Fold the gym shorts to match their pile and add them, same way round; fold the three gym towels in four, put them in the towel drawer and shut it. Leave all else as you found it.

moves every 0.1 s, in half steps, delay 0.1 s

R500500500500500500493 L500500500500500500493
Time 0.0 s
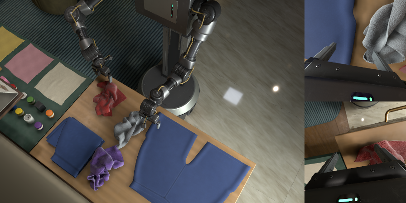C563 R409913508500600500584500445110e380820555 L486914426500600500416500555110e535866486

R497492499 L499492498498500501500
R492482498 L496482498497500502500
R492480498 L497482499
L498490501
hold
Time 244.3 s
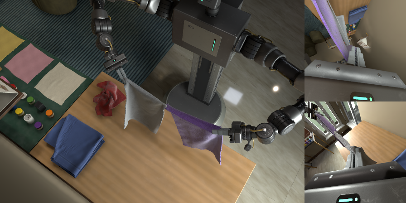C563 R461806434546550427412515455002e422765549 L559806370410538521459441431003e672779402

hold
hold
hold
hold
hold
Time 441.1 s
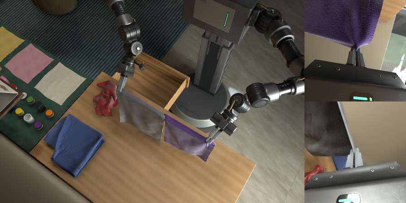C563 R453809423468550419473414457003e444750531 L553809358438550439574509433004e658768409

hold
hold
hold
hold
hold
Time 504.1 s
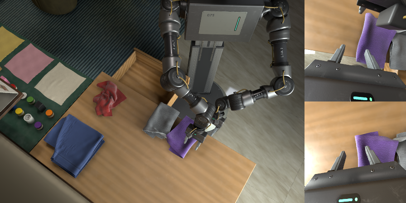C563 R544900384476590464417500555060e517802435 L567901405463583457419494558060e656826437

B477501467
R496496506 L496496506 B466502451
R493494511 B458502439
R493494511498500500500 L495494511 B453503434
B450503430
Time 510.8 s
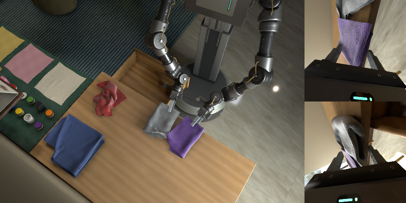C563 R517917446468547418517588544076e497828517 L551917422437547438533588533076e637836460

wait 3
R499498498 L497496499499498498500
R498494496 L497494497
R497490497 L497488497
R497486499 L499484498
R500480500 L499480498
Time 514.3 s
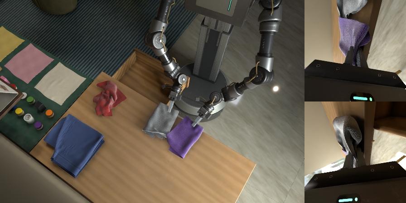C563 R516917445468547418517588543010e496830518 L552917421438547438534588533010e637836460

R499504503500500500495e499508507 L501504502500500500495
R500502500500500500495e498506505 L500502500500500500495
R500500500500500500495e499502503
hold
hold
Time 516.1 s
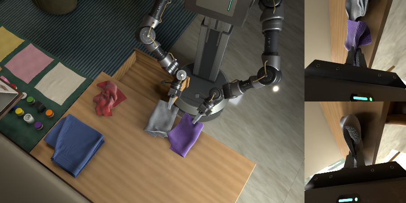C563 R515901444472558424523581554009e479821522 L550901421442559443540581544009e643820449

R498452495513500490500 L494452496515498489500e502454479
R498452495516500491500 L496450495515496489500e498458481
R499450494516500491500 L496450495515496489500e495458483
R498452496516500491500 L497452497515496489500e489460485
R498450496515500489500 L497452499515498489500
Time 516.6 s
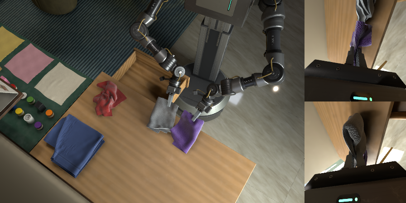C563 R514888442478570432530572563009e473822526 L549888419449570450545571554009e642809444

R497452499516502491500 L498452501515498489500
R500452500514502492500e512492484 L499452503515496489500
R503450503514500492500 L499450503513496490500
R502450504512500492500 L500450504511496491500
R502450504511500495500 L498450505509496491500
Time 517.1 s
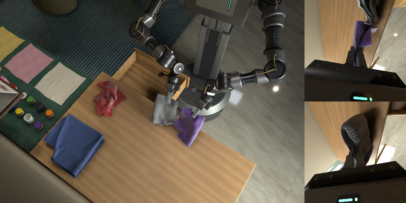C563 R514875442484578440535561571009e475820523 L548875420457579457549561562009e638799442

R502450504511500495500e507458471 L497448508509496491500
R502450505511500495500e501440467 L497448508509496491500
R501450506511500495500e495430469 L495450509509496491500
R503450507510500493500e498436475 L496452511508496492500
R504452505510500493500e495434478 L496452511508498492500
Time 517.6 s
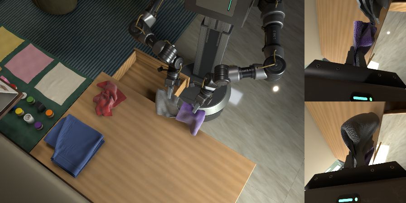C563 R515862444487583446538554575009e475806516 L547862422463585462551553568009e632789440

R503458507508500494500e495434483 L498458510508498492500
R502468505507500497500e494444487 L500468509506498493500
R502476505505500498500e497462493 L499476507505498496500
R502488504e500480496 L498488505
R501496502504500498500
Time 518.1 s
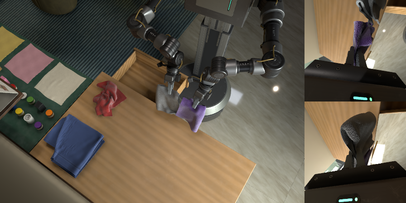C563 R515853445490587451540549578009e474795514 L547853424468588465552547571009e628783440

hold
hold
hold
hold
hold
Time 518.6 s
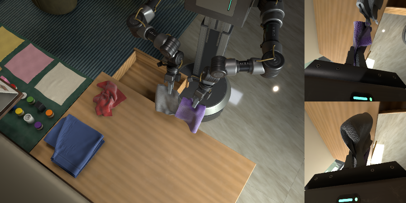C563 R515853445490587452540548578009e474794513 L547853424468588465552547571009e628783440

hold
hold
B500500492
B500500478
R497498503 L498498501 B500500460
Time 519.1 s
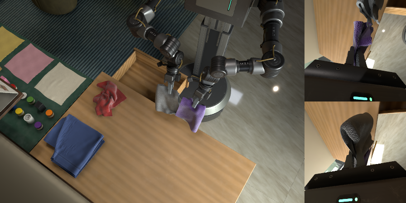C563 R514853446489587452541548578009e473794517 L545853424467588466553547571009e625783439

L493498503501500497500 B500500446
R491500505 B500500436
B500500432
R499500503499502498500 B500500432
L503498500 B500500437
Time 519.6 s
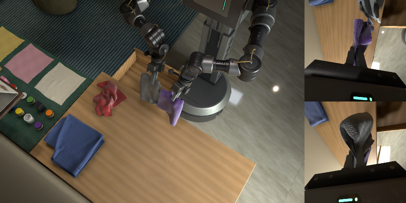C563 R483854469479587456559547566009e461794546 L508853441461589475569546556009e591783436

B500500447
R501498499500502500500 B500500461
R503498497 L504500499 B500500476
L506500497
R506498494 L507500496
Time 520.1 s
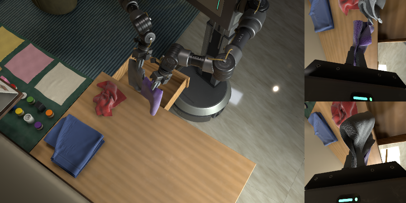C563 R470853484473587459567548557009e458794563 L491853453458589480575546547009e573783437

hold
hold
hold
hold
hold
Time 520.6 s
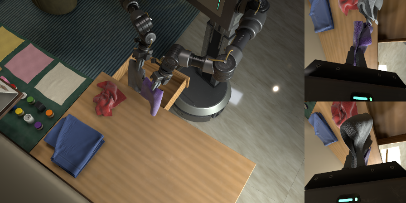C563 R471853483473587459567548558009e459794562 L492853452458589480575546547009e574783437

hold
hold
hold
hold
hold
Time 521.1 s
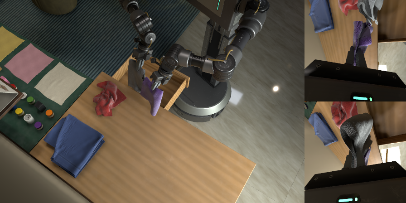C563 R471853483473587459567548558009e459794562 L493853452458589480575546547009e574783437

hold
hold
hold
hold
hold
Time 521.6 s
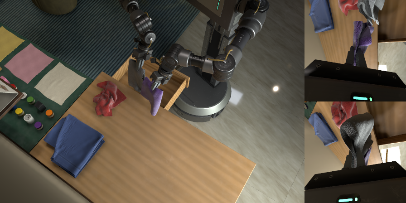C563 R471853483473587459567548558009e459794562 L493853452458589480575546547009e574783437

hold
hold
hold
hold
hold
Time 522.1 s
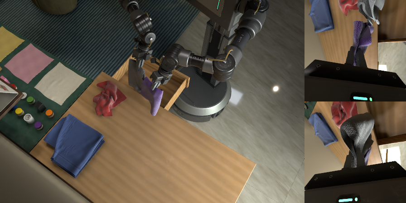C563 R471853483473587459567548558009e459794562 L493853452458589480575546547009e574783437

hold
hold
hold
hold
hold
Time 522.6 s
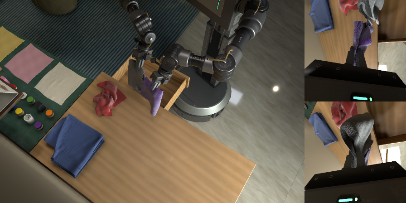C563 R471853483473587459567548558009e459794562 L493853452458589480575546547009e574783437

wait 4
R499500504500498500500 L502500507500498500500
R494500509500494500500e488492516 L503500517500494500500
R490500516499490499500e479486527 L503500528499490499500e479488513
R486498523499486499500e474482536 L505498535497486500500e472474517
R486500526500482500500e474486541 L504498542499484501500e461466523
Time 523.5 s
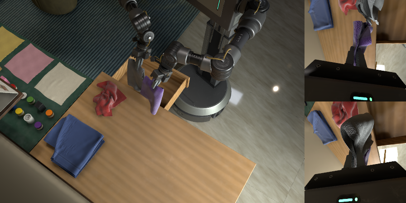C563 R470853486476587457562548562009e455792567 L493854457459588476571547553009e570780440

R485502527500480500500e474482544 L505500547500482500500e457468530
R488504527500480500500e474478544 L505502547500482500500e452468535
R488506527500480500500e475488546 L505506547500482500500e450466540
R488508530500482500500e480500547 L502506549500482500500e447470549
R486510531500484500500 L501510554500482500500e447476552
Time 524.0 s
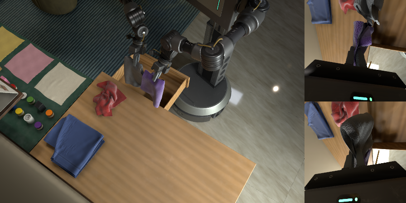C563 R466855494484587453550548572009e449789579 L494855470464588469561547564009e558772449

R488516533500482500500 L498516554500484500500e447482555
R491518530500482500500 L499518547500484500500e454482553
R495522523500484500500 L501520534501486499500e461482549
R500524514501488501500 L503524523501488499500e471490539
R502526507500492503500 L503526511501492501500e481504523
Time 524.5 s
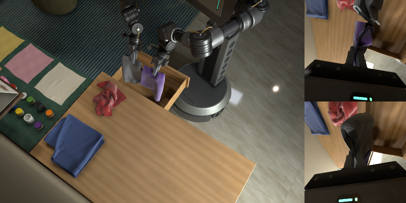C563 R464860500490587452541548578009e446793589 L494860480468588465554547570009e547768462

R503532506 L506534506500496503500e489520511
R501538504499498501500 L504538504
R503544506499498501500 L501542504499498501500
R501546504 L500546503
R501550504499500501500 L501550504499500501500
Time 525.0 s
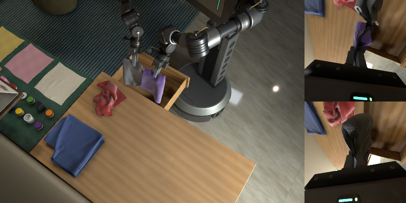C563 R464870501490586451539549578009e447800591 L495870481468587464552549571009e545775464

R501550501497500503500 L501550504499500501500
R501546501 L501548501
R501538501499498501500 L500538500499498501500
R500528500 L501528501
R500516503 L501514501500500503500
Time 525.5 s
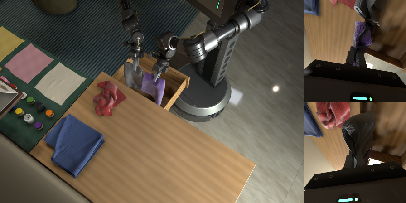C563 R464881501489586450539550577009e449808593 L495881481467587463551550570009e544784466

hold
L501498499
hold
hold
hold
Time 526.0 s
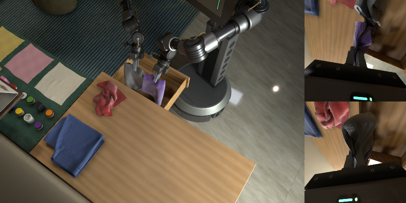C563 R464882501489586450539550577009e449808593 L495882481466587463551550570009e545785465

L500500500
L500500500499498501500
hold
hold
hold
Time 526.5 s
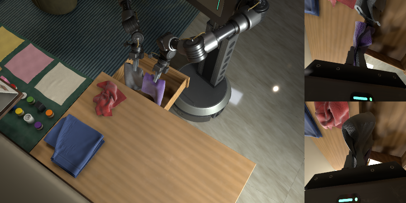C563 R464882501489586450539550577009e449808593 L495882481466586462551551570009e544785466

hold
hold
hold
hold
hold
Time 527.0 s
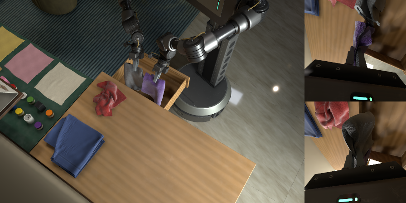C563 R464882501489586450539550577009e449808593 L495882481466586462551550570009e544785466

hold
hold
hold
hold
hold
